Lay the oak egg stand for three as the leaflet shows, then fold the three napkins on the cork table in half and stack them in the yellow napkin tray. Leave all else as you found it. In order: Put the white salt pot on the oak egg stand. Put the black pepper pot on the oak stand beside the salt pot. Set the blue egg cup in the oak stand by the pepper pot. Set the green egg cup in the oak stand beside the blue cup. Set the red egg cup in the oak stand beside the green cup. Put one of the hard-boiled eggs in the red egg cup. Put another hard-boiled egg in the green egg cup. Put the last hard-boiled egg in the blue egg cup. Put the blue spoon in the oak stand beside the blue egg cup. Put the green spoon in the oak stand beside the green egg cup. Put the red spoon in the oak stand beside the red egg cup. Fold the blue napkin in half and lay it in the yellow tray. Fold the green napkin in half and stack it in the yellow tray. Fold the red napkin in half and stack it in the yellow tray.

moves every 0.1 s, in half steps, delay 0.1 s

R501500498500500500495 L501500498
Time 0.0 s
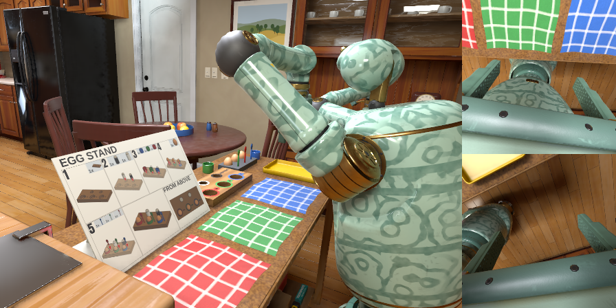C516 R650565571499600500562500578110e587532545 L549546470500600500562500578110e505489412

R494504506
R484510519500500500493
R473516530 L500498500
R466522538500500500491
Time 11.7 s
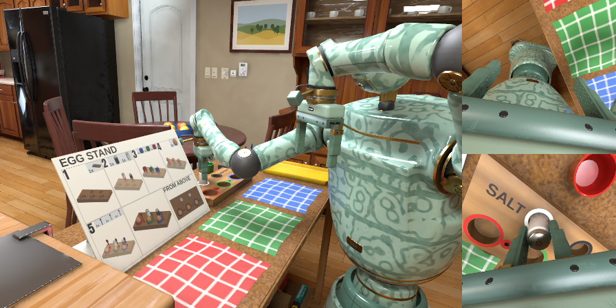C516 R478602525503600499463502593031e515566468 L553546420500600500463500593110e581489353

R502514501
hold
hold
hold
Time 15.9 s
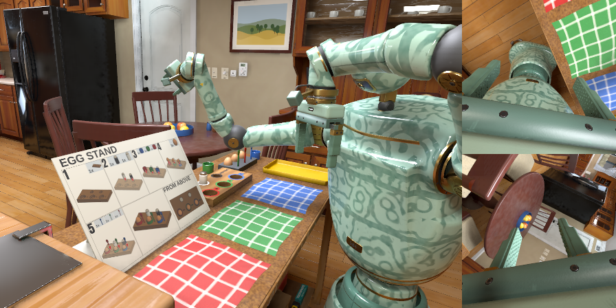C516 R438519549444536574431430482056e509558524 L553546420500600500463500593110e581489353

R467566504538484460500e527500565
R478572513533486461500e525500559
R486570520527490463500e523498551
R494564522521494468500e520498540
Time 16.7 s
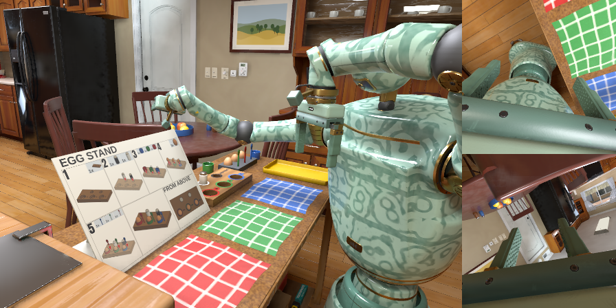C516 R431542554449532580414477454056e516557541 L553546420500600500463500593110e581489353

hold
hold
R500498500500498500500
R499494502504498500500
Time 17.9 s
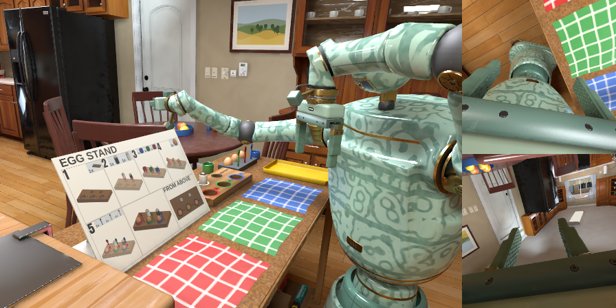C516 R427534560441509581419505441056e519558544 L553546420500600500463500593110e581489353

R474444496566480483500e517504522
R473444486574480481500e519504523
R472448476580478480500e521504524
R472456465583478478500e521500527
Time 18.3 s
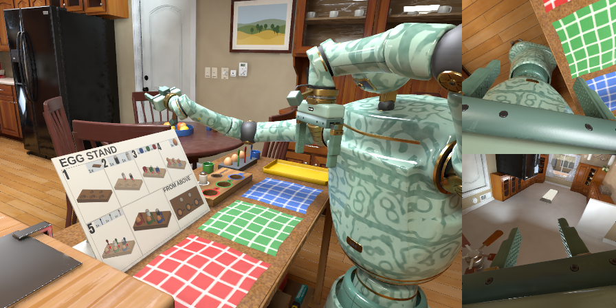C516 R421523560431481570430542442056e522558548 L553546420500600500463500593110e581489353

R473464451588478478500e523500528
R474478438591476477500e522500525
R478492428592476478500e524498526
R483508423594476479500e522494525
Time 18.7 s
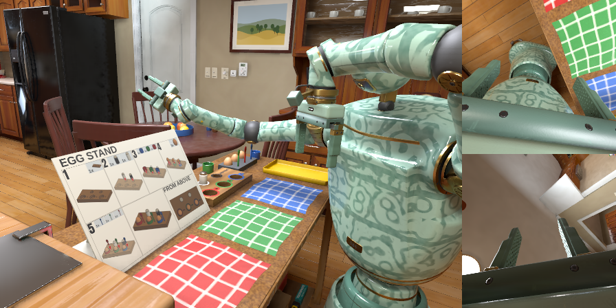C516 R415515551417460539448580472056e526559552 L552546420500600500463500593110e581489353

R490526419597474479500e524496526
R497544419596472480500e525494524
R505560421595470482500e523492523
R513574428595470482500e520488521
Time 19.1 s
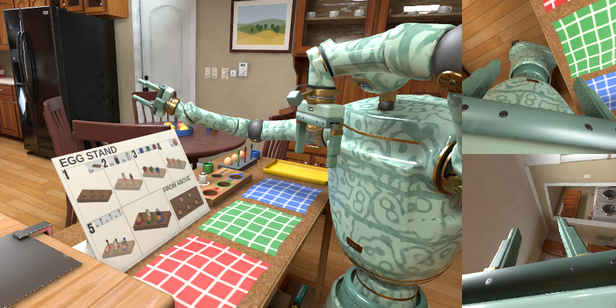C516 R413520534408461495461589523056e531558557 L552546420500600500463500593110e581489353

R522586436592470483500
R531592448586468484500
R537598462581466485500
R542600472578466486500
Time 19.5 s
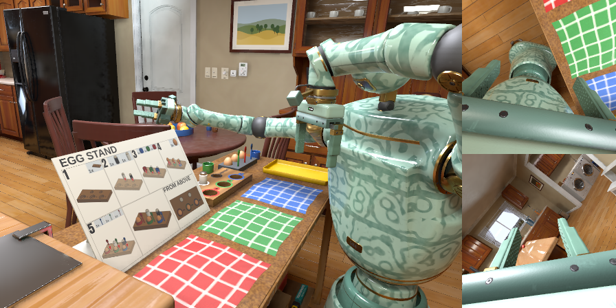C516 R416536521410488458460563566056e535555562 L553546420500600500463500593110e581489353

R547598484573466488500
R550590495567466486500
R552584503559468487500
R550574509551470489500
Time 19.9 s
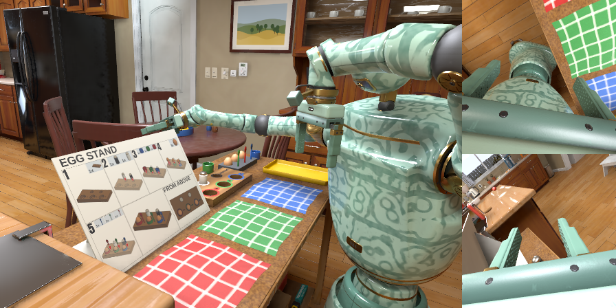C516 R425556517423522440446528580056e538553564 L553546420500600500463500593110e581489353

R546564513544474489500
R540552515538476490500e505498503
R536542514531480491500e503500502
R528532512523484493500e502500501
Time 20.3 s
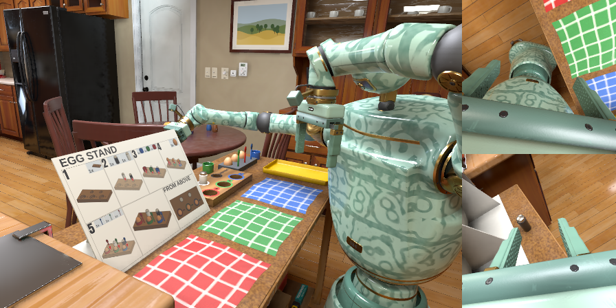C516 R435570519437547438433506574056e540551566 L553546420500600500463500593110e581489353

R520520510516490496500e503498502
R513512505508494498500e503500502
hold
hold
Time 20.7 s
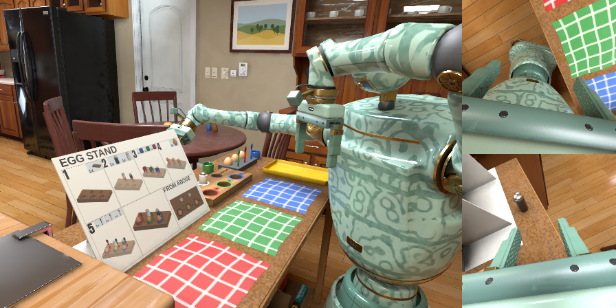C516 R439575521444557440427500568056e541551566 L553546420500600500463500593110e581489353

hold
hold
R496508488502496497500
R492520474505490496500
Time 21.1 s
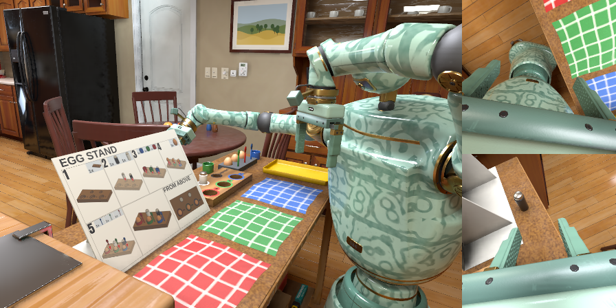C516 R439576521444557440427500568056e541551567 L553546420500600500463500593110e581489353

R489528463505486496500
R490532459505484496500
R487534452508482495500
R484538449508480495500
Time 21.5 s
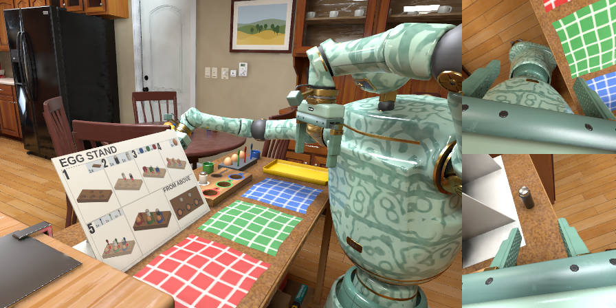C516 R437582514453561436420500560056e534558561 L553546420500600500463500593110e581489353

R483538446509480493500
R484538449508482495500
R481536449505490496500
R479534450
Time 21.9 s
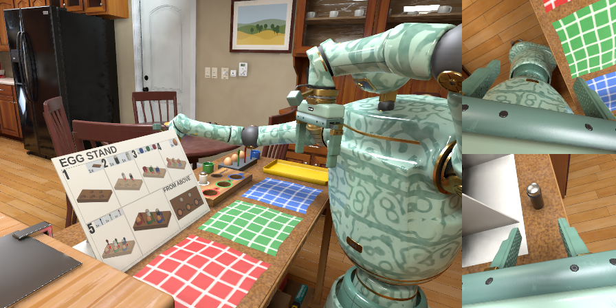C516 R433590503464566434412501548056e525563549 L552546420500600500463500593110e581489353

R478530452500500500500
R479528457
R481522465
R484516472
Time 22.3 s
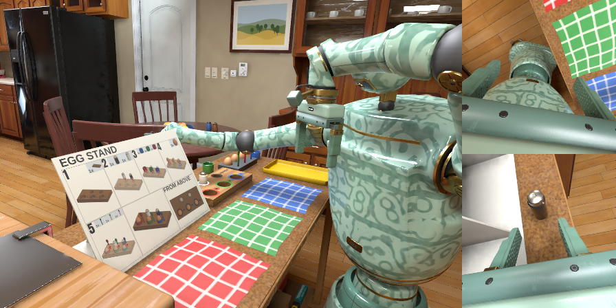C516 R428597493465566434412501548056e519567540 L553546420500600500463500593110e581489353

R490512478
R493510484
hold
hold
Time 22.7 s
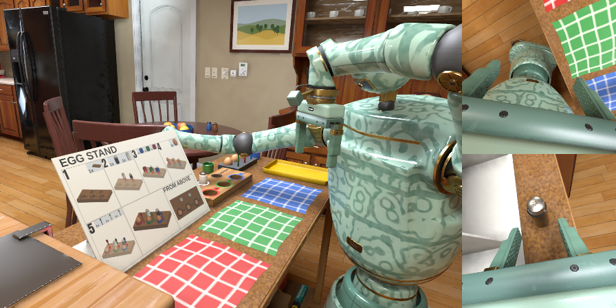C516 R426600489465566434412501548056e517568535 L552546420500600500463500593110e581489353

hold
hold
R494504490502500501496
R490510478
R487512471500500500495
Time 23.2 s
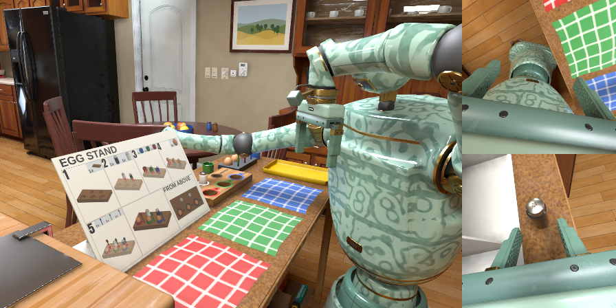C516 R425600488464567434412501548052e516568534 L553546420500600500463500593110e581489353

R488512474499500502495
R488510474499500502497
R489510475502500501497
R492508479
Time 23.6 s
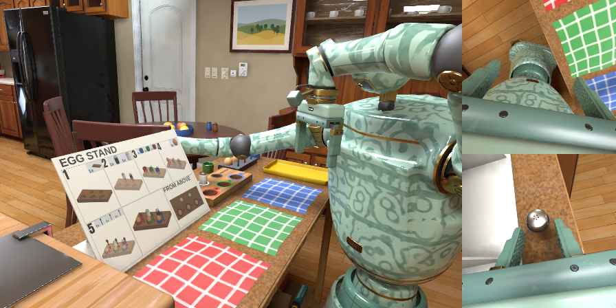C516 R422603482464566434412500548044e514568528 L553546420500600500463500593110e581489353

R495504485
R497502493499500502500
hold
hold
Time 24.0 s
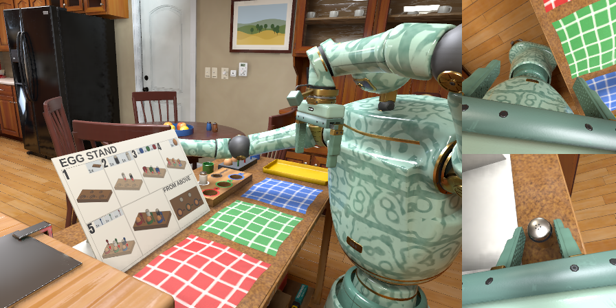C516 R421604479464566434412500548044e512568525 L553546420500600500463500593110e581489353

hold
R502498501500500500495
hold
R502498501500500500495
